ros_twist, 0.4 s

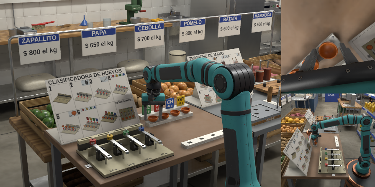R 723 37 40, 1 0 -100, 38 93 0, 62. Camera -842 872 767, 85 -42 -32, -44 -90 0

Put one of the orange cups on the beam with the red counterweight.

twist: {linear: {x: -0.001, y: 0.000, z: 0.007}, angular: {x: 0.00, y: 0.01, z: 0.00}}
gripper: {position: 0.044}
